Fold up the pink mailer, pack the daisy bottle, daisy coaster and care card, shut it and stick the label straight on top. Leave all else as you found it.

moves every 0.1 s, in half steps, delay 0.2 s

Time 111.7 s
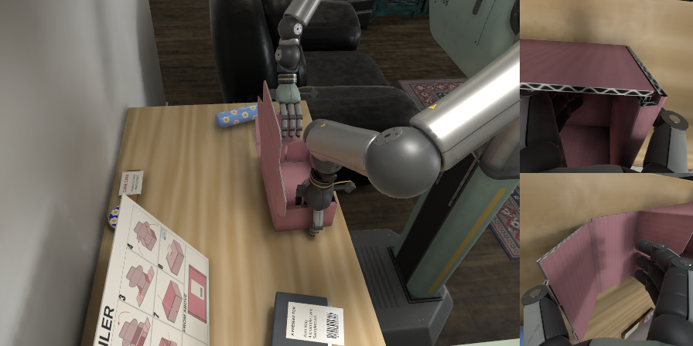C546 R528701495503583444517445418080t500450645i523548647m500548647r477548647e564588574 L541708412495600503513503401066t500542645i523459647m500459647r477459646e554594349

R504478487t500500499
R503462486 Li500484501
R501452482
R500446469t500503500
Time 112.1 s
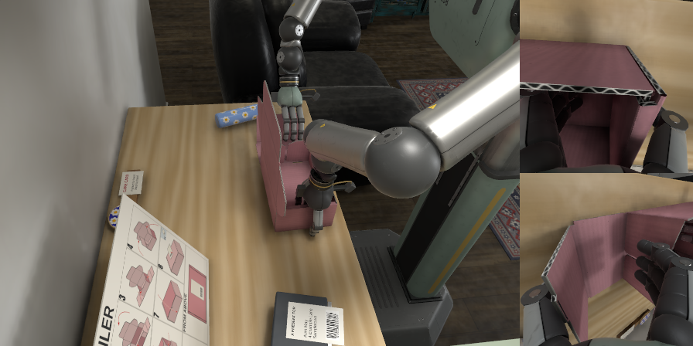C546 R529699491503583444517445418081t500449645i523548647m500548647r477548647e563588574 L541708412495600503513503401066t500542645i523459647m500459647r477459646e554594349

R500442458499500501500 L504522499
R500442443t500505501 Li500484501
R500444432
R501452425499500501500t500506501e466496475
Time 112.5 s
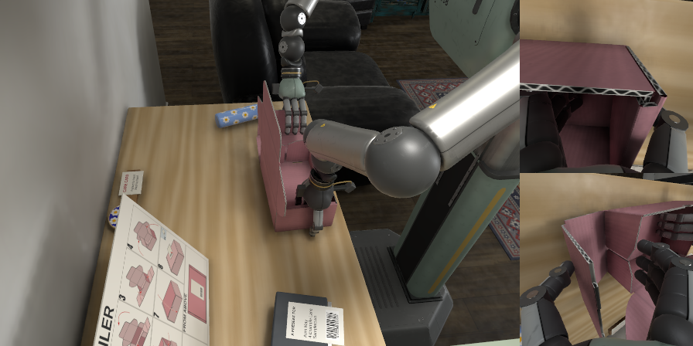C546 R529688485502583444517445418083t500447644i523548647m500548647r477548647e563585575 L541708412495600502513503401066t500542645i523459647m500459647r477459646e554594349

R501466422e460500469
R504478428
R506488443t500503500
R501496487
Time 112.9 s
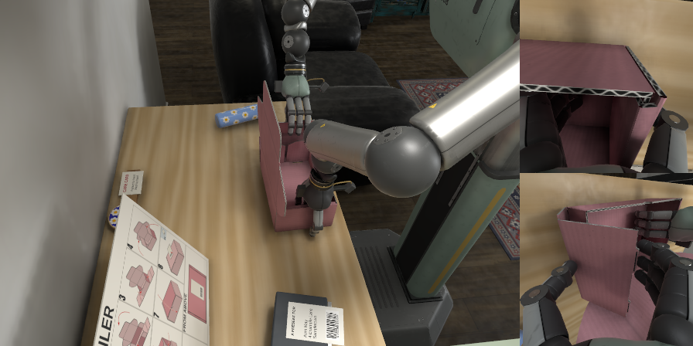C546 R530678470501583444517445418079t500451645i523548647m500548647r477548647e557584570 L541708412495600502513503401066t500542645i523458646m500459647r477459646e554594349

R494504537 Li500485502
R490516569t500501500
R490526581t500499500
R489536579 Li500486502
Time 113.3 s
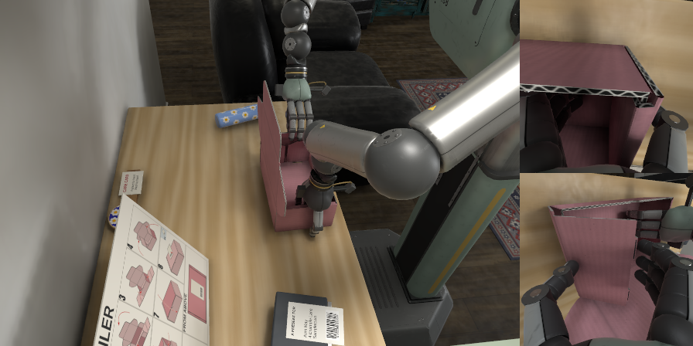C546 R529676466501583444517445418077t500453645i523548647m500548647r477548647e555584569 L541709412495600503513503401066t500542645i523458646m500459647r477459646e554594349

R490536572t500498500
R492514562t500498500
R492486551t500498500
R492474548 Li500485503
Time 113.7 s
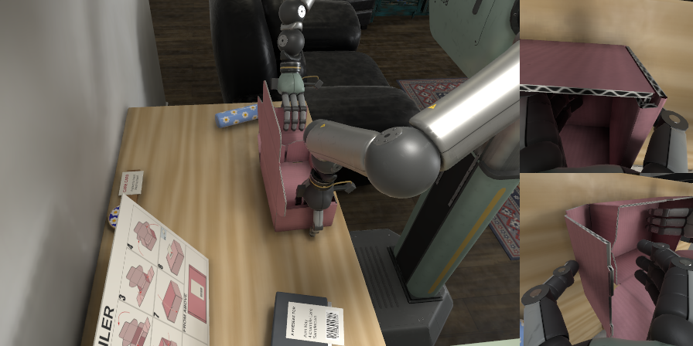C546 R527683484502583444517444419078t500453645i523548647m500548647r477548647e563583575 L541708412495600502513503401066t500542645i523458646m500459647r477459646e554594349

R492472551
R489470568e528470523
R487470578e533464524 Li500485502
R492480554
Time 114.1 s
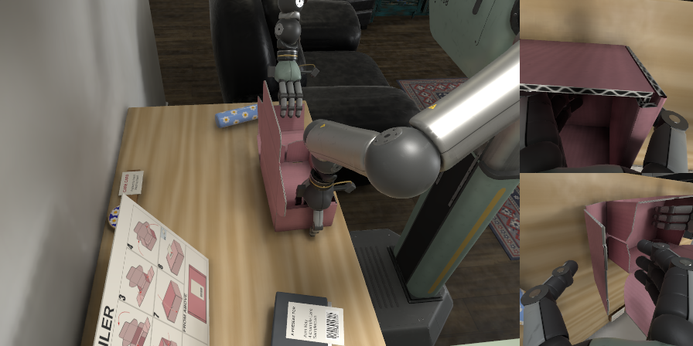C546 R525679495501583444517444419079t500451645i523548647m500548647r477548647e569578581 L541708412495600503513503401066t500542645i523459647m500459647r477459646e554594349

R499494516
hold
hold
hold
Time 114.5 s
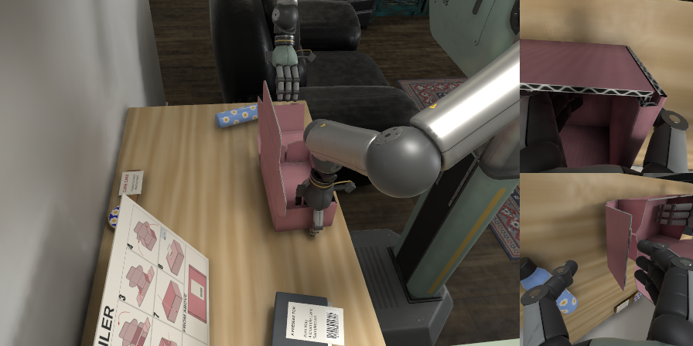C546 R524675507501582443517444419079t500451645i523548647m500548647r477548647e574574584 L541708412495600503513503401066t500542645i523459647m500459647r477459646e554594349

R492504528
R484516552 Li500485501
R489548537
R499578504
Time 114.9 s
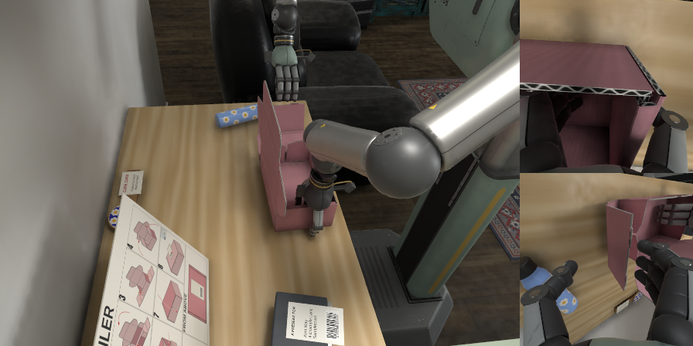C546 R523675509502583444517444419079t500451645i523548647m500548647r477548647e574574584 L541708412495600503513503401066t500542645i523459647m500459647r477459646e554594349

R504580470
R508562446500500503500
R511526429500500506500
R514492418500500508500
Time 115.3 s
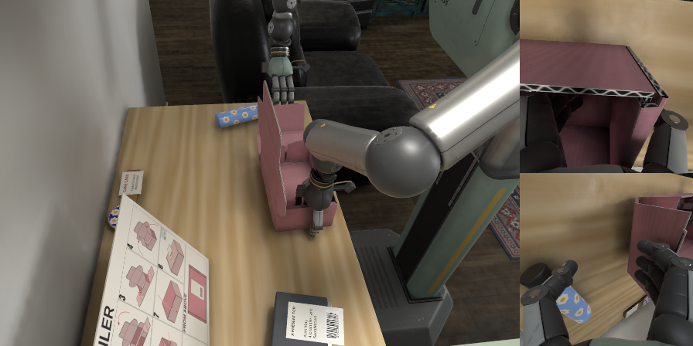C546 R521689511502582443517444419079t500451645i523548647m500548647r477548647e570580581 L541708412495600502513503401066t500542645i523459646m500459647r477459646e554594349

R513476419
R514476426499500501500e480504486 Li500485502
R513490431494500500500e477506483
R513504436490500501500e480518480
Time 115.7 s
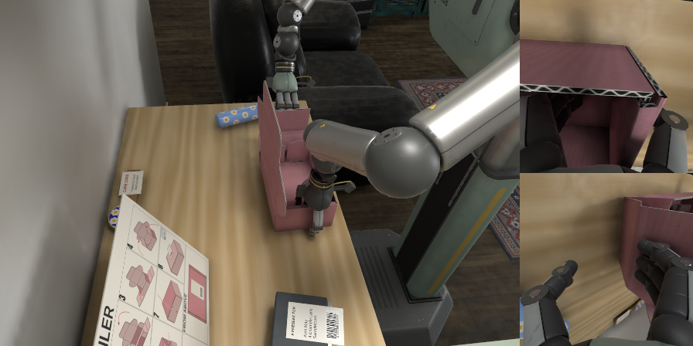C546 R524690495498582443520445419079t500451645i523548647m500548647r477548647e566584578 L541708412494600502513503401066t500542645i523459646m500459647r477459646e554594349

R510508442e483522480
R511508446501500501500
R511506443508500503500
R511504443513502504500
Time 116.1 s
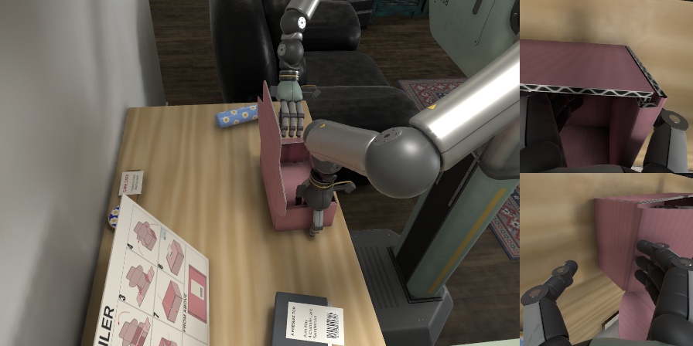C546 R526690481498579439520441422079t500451645i523546646m500548647r477548647e562587574 L541708412495600502513503401066t500542645i523459646m500459647r477459646e554594349

R517502446511502503500
R523502452507500501500
R516502473
hold
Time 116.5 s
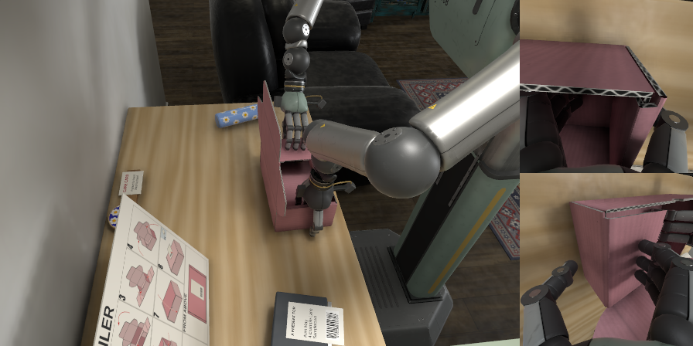C546 R529691469497583444520446418079t500451645i523549646m500548647r477548647e557591567 L541708412495600503513503401066t500542645i523458646m500459647r477459646e554594349

hold
hold
R500508503503500500500t500501500m500499500r500499500
R499516504506502500500t500505500m500495500r500495500
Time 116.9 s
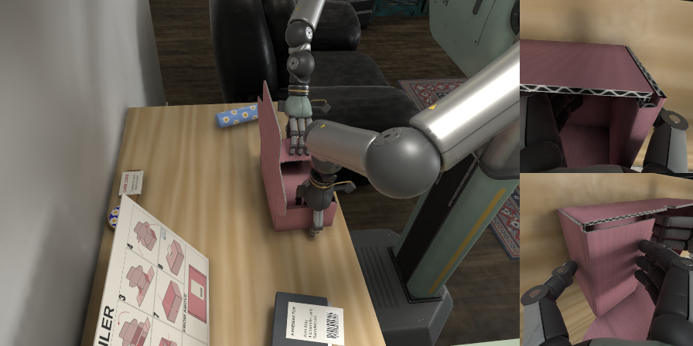C546 R531691465497584446521447418079t500451645i523549646m500548647r477548647e555592566 L541708412495600503513503401066t500542645i523458646m500459647r477459646e554594349

R499518504507502501500t500508500i500499500m500492500r500492500 Li500486503
R499518504t500511500i500499500m500489500r500489500
R499518504504500501500m500501500r500488500
R499518504504500501500t500499500r500488500
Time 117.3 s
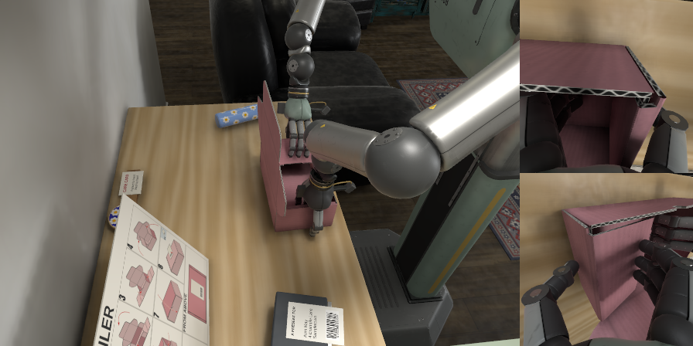C546 R531693466496585448520450416073t500454645i523549647m500545647r477544647e555593564 L541708412495600503513503401066t500542645i523458646m500459647r477459646e554594349

R499516504504500501500t500499500i500499500m500499500r500500499
R499516504506502500500t500505499i500496500m500495499r500500499
R499516504507502501500t500506499 Li500485502
R499516504507500501500m500495499r500498500
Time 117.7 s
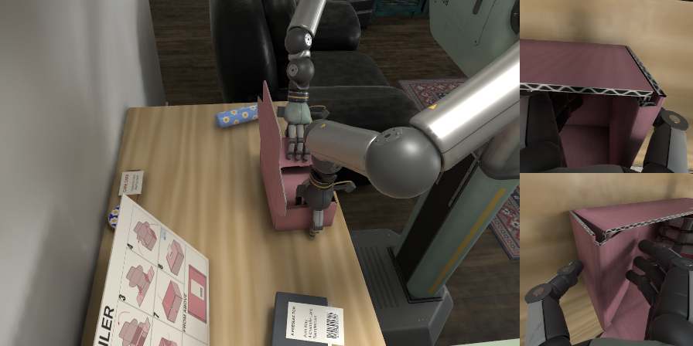C546 R530697467495587451521453414068t500458645i523549646m500545647r477534647e554595563 L541708412495600503513503401066t500542645i523459647m500459647r477459646e554594349

R499516504506500500500t500505500i500496500m500496500r500496500
R500514506506502500500t500504500m500495500r500495500
R499512507507502501500t500504500i500496500m500495500r500495500 Li500485501
R499510507507500501500t500505500i500496500m500495500r500494500
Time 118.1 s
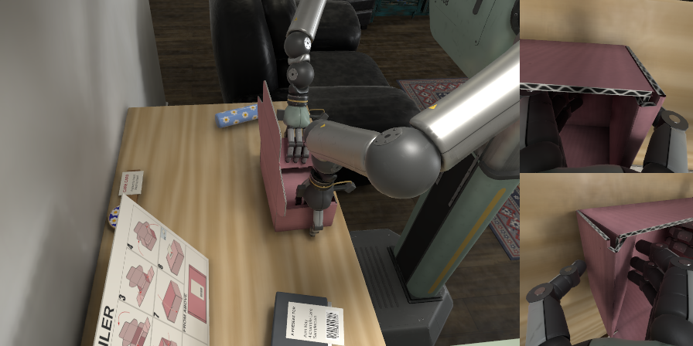C546 R530701468494589455520457412057t500464644i523545646m500539646r477536646e553596561 L541708412495600503513503401066t500542645i523459647m500459647r477459646e554594349

R500508506506500500500t500506499i500495500m500495500r500494500
R499508504506502500500t500507499i500495500m500494500r500493500
R499508504507502501500t500508499i500494500m500494500r500493500 Li500486502
R500508506507500501500t500508499i500494500m500494500r500493500e490498490
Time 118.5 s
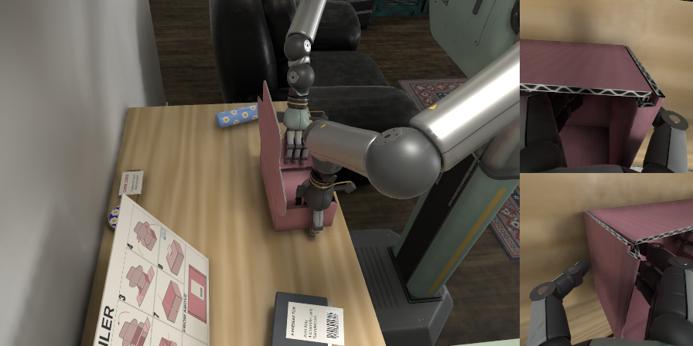C546 R530703470494591459520461410048t500469644i523540646m500534646r477532646e553597560 L541708412495600503513503401066t500542645i523458646m500459647r477459646e554594349

R500506506t500508499i500494500m500493500r500491499e492496494
Rt500508498i500494499m500492499r500490498 Li500487502
Rt500508498i500494499m500491499r500489498
Rt500508498i500494499m500491498r500489498
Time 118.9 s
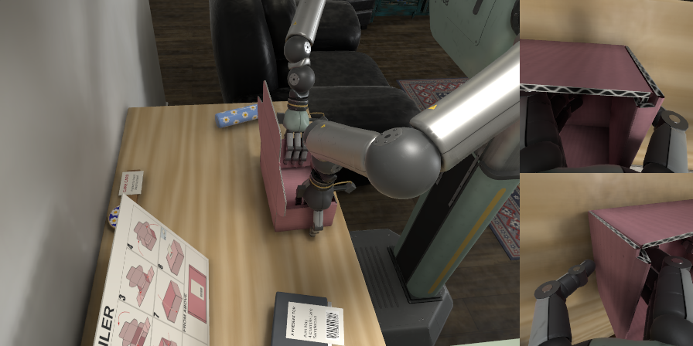C546 R529704470493592462520464409035t500477643i523534647m500530646r477528647e551596559 L541708412494600503513503401066t500542645i523458646m500459647r477459646e554594349

Rt500508498i500495499m500491498r500489498
Rt500508498i500495499m500490498r500489498
Rt500509498i500495500r500489498
Rt500510497i500495500m500491499r500489498
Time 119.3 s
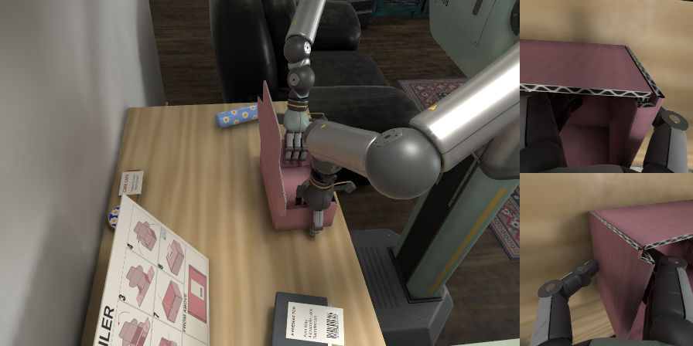C546 R529704470493592462520464409026t500482642i523528646m500526646r477524646e551597558 L541708412495600503513503401066t500542645i523458646m500459647r477459646e554594349

Rt500511496i500495499m500491498r500488497 Li500488502
Rt500512496i500495499m500490498r500488497
Rt500513495i500495499m500490498r500488497
Rr500488497
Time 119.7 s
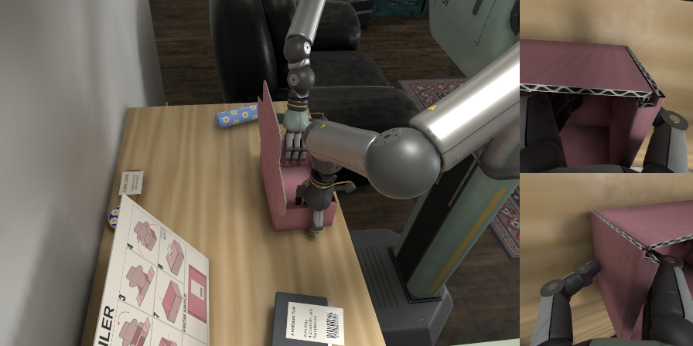C546 R529705471493593463520465409020t500484642i523524646m500522646r477521646e551597558 L541708412495600503513503401066t500542645i523458646m500459647r477459646e554594349

Rt500511496
Rt500508498i500499500m500494499r500491498
Rt500505499i500501501m500496499r500493499
Rt500504499i500503501m500498499r500495499
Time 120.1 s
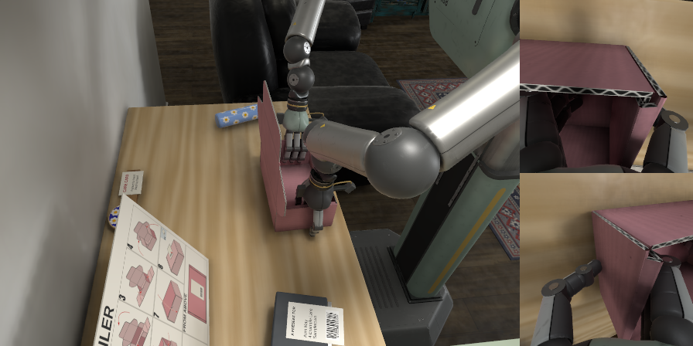C546 R529705471493593463520465409015t500486642i523521645m500519646r477518646e551597558 L541708412495600503513503401066t500542645i523459646m500459647r477459646e554594349

R500500500t500511495i500497499m500494498r500491497
R500500503t500517492i500494498m500491497r500488496
R499500504i500493498m500490497r500488495
R499500504t500517493i500494499m500490497r500487496
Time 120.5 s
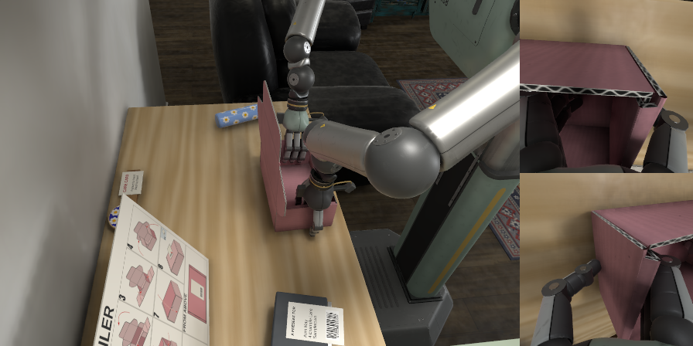C546 R529704471493593463520465409017t500485643i523522646m500519646r477518647e551596559 L541708412495600503513503401066t500542645i523459646m500459647r477459646e554594349

R499498504m500490497r500487496
Rt500514494
Rt500512494m500492497r500489496
Rt500510496i500498500m500493498
